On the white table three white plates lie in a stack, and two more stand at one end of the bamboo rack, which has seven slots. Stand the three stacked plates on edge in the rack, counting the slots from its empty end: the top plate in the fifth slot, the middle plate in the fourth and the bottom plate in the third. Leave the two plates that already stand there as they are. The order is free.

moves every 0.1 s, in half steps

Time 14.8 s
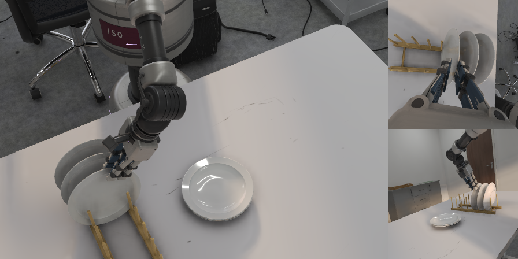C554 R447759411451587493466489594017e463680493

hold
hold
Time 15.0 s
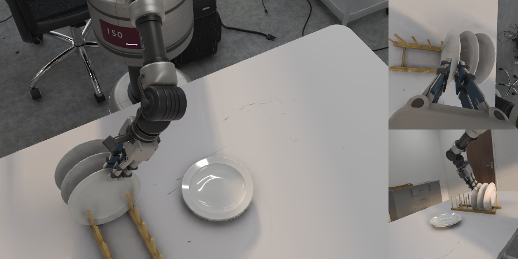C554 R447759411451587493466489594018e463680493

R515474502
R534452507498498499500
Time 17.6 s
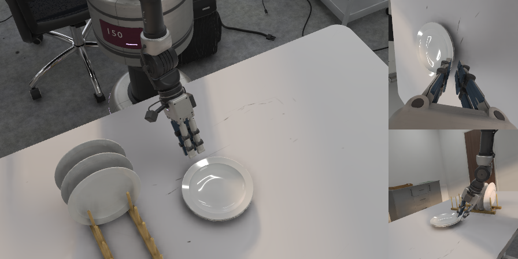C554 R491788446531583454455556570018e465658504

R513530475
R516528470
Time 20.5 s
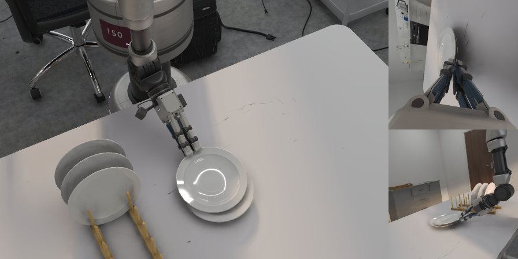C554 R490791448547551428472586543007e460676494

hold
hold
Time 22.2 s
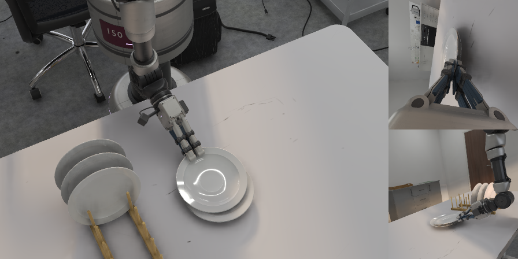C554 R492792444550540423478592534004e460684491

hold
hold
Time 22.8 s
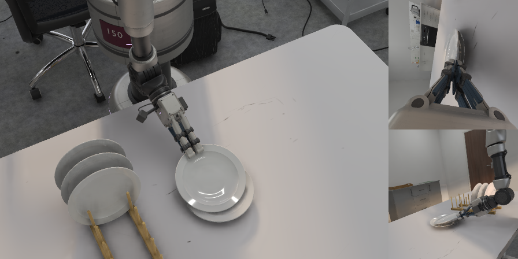C554 R491787444550542424477591535004e460680493

R482412472510504513500
R475402457514506520500
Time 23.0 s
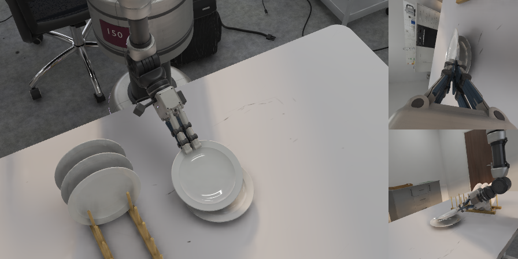C554 R489778441545549426472587540004e459669497

R470404449517508522500
R469412451516510524500
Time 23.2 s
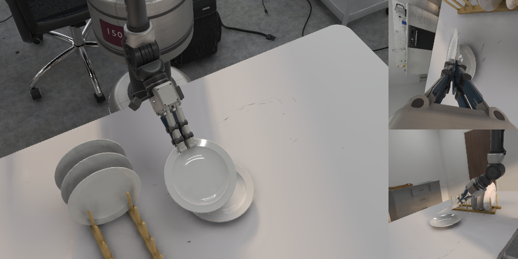C554 R486768436539558428466581547004e458655504

R469418451516510524500
R471418452515510526500
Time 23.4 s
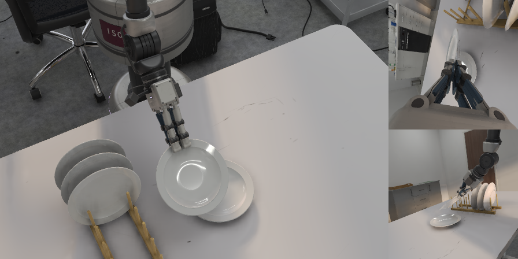C554 R483760431530566431461574554004e457647511

R468418452515510526500
R470422453515512528500
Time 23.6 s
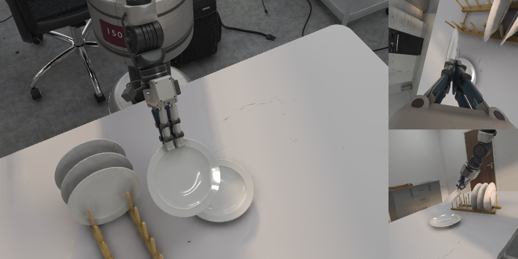C554 R479752426521573435456567560004e457641517

R471426456515512528500
R471428459515512528500
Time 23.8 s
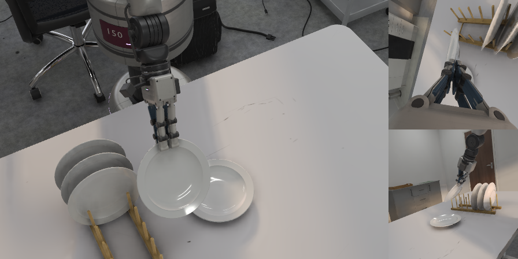C554 R477745422510579439452557566004e458639520

R470432461514514530500
R467438458512516531500
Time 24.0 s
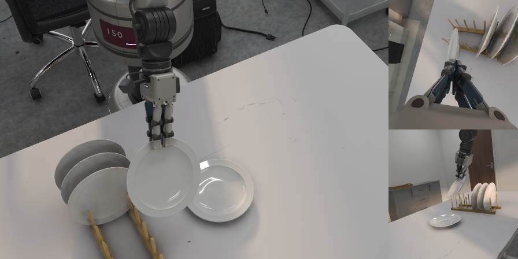C554 R473738418498583444450548572004e460638521

R469448462512516531500
R469458467512514531500
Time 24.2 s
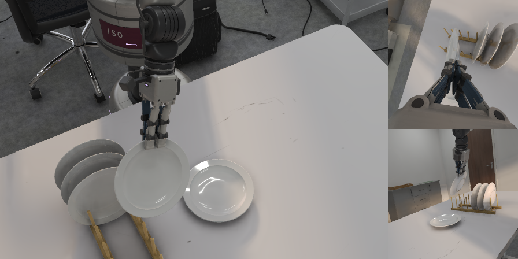C554 R471733415488584447450541576004e461640519

R468466468512514531500
R467478470512516531500
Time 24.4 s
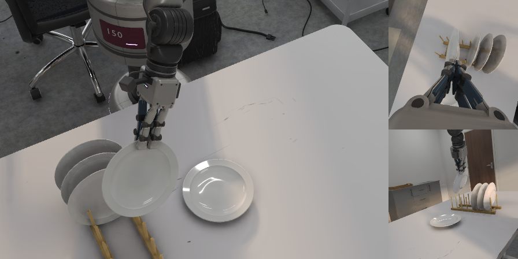C554 R467729411474585454450529582004e463644516

R468486471513516532500
R467498473513516532500
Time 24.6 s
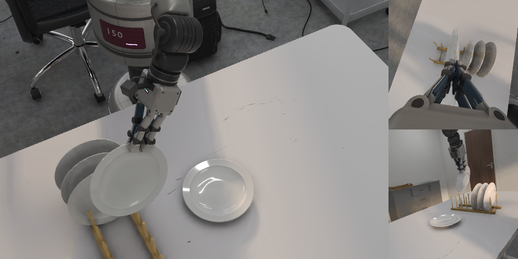C554 R463727408462584461453519586004e466649511

R468506476513514532500
R469516481513512529500
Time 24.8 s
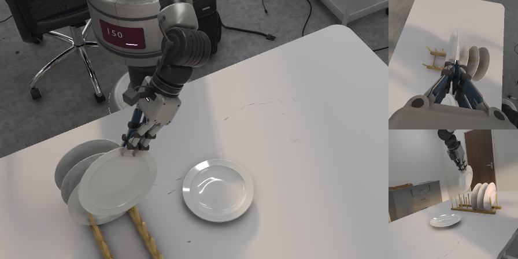C554 R460729406451581468456509589004e468658505

R473520483510512525500
R479522489509510520500
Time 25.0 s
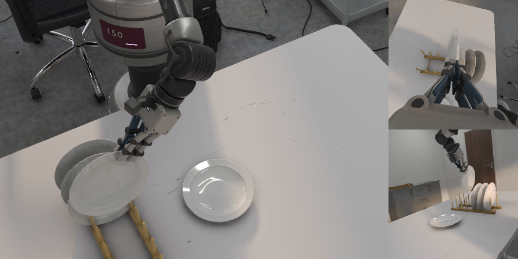C554 R457731405443578473460502591004e470666501

R484520495508508514500
R489512498504504509500
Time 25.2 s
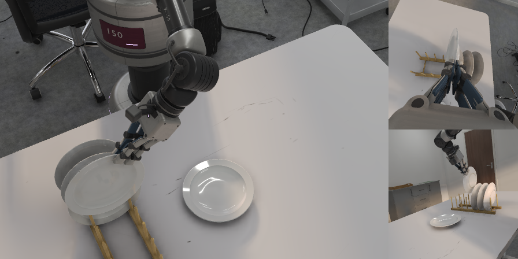C554 R456733404439576477462497592004e471673498

R494506499501502506500
hold
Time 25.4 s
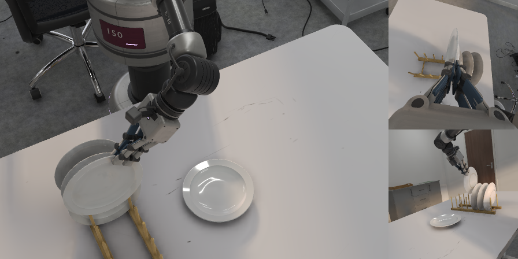C554 R455733404438575478462497593004e471676497

R500500500499500502500
R500498500
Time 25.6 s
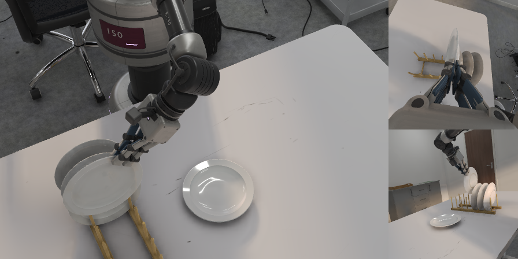C554 R455734404438575478462497593004e471676497

R500498500499500502500
hold
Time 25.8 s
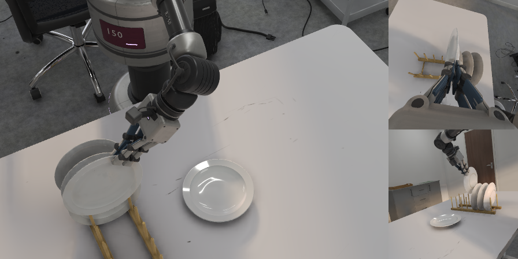C554 R455734404438575478462497593004e471676497

hold
R502538497501502503500
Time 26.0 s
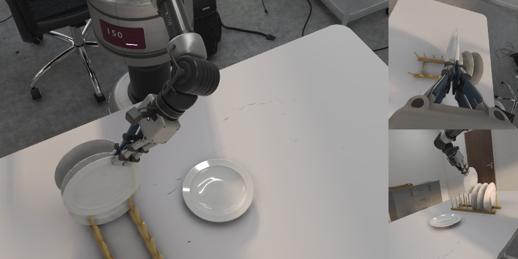C554 R455734404438575478463497593004e471676497

R504578493
R505604491
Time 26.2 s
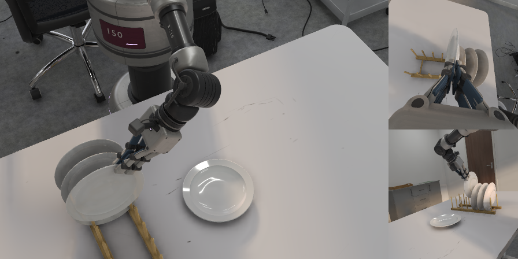C554 R456744403437575479463496593004e472682495

R505594491497500501500
R503580499495500497500
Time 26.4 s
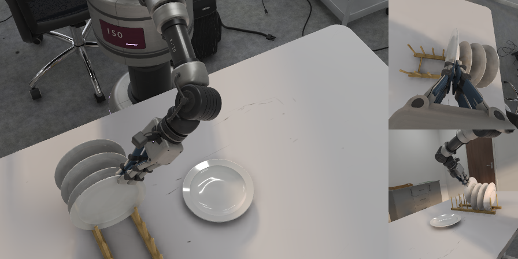C554 R456752403437575479464496593004e473688493

R503566499493500496500
R498544503492500498500
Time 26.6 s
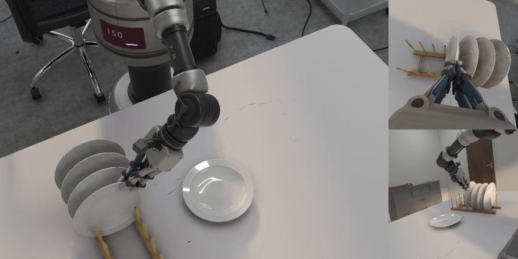C554 R456760402439575476464499593004e473689493

R499526506494500499500
R500510504
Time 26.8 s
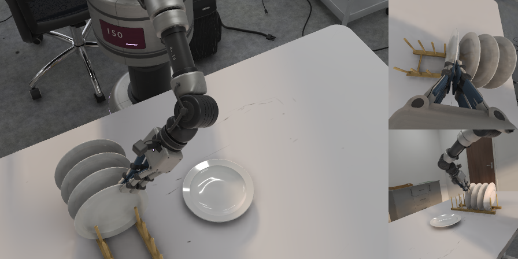C554 R456762403439575475463502593004e473688493

R501502503498500499500
hold
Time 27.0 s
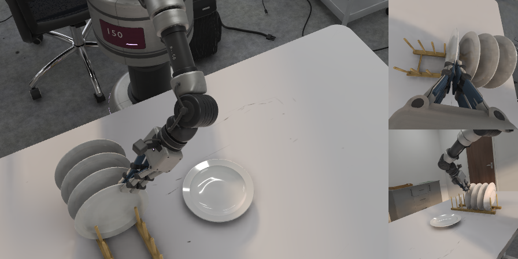C554 R456763403439575474463502593004e473687494

hold
hold
R498500499500500500514
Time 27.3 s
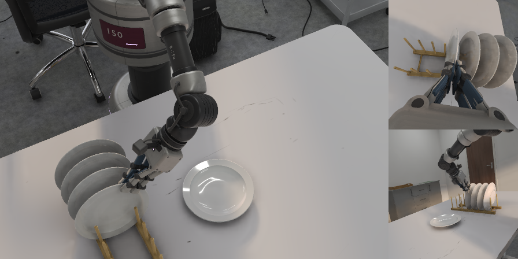C554 R456763403439575474463502593004e472687494

hold
hold
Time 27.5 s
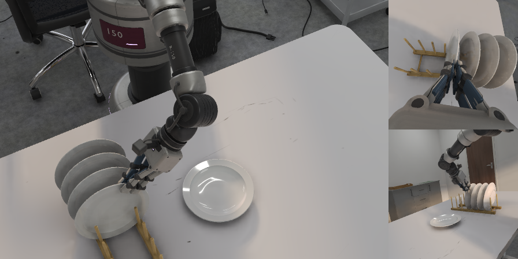C554 R456762403440575474463502593009e472687494

hold
hold
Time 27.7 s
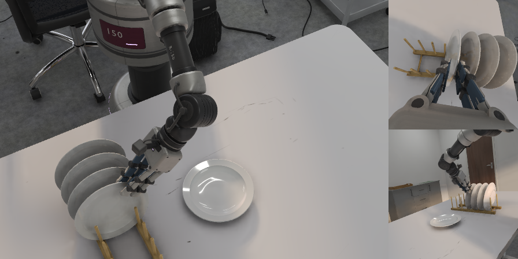C554 R456763403439575474463502593020e472687494

hold
hold
hold
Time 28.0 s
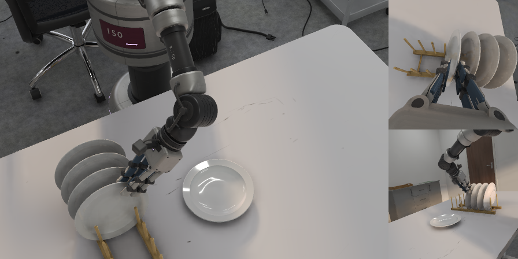C554 R456763403439575474463502593020e472687494

R520478510501500498500
R539456517500498496500
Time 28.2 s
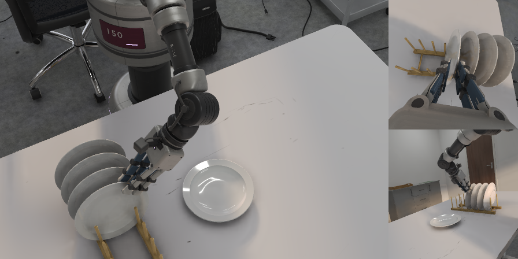C554 R458760404440576474463502593020e473686494

R556452523497494486500
R557468526495488474500
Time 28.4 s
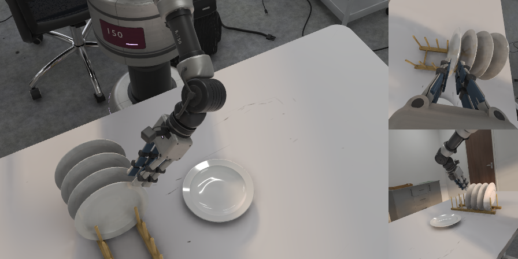C554 R464755406445579471461506592020e474679497

R545490526494484468500
R534506525493484465500
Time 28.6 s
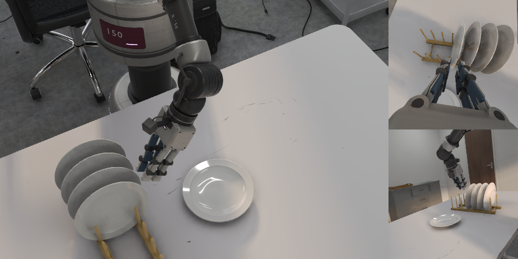C554 R469755409457584466456513589020e473668500

R524520526491484464500
R519524523491484464500
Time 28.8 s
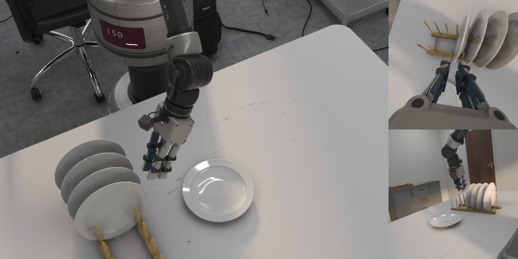C554 R471757412470587461454522586020e470661504

R515530526490484463500
R513534524489484465500
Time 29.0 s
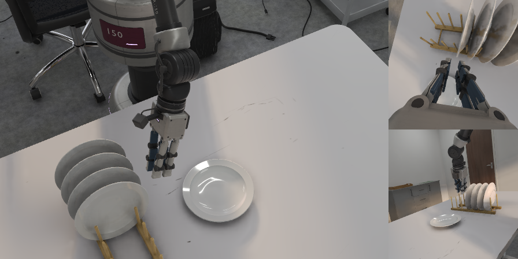C554 R472759413480588458452529583020e467656506

R513538529488484467500
R512538531485484467500
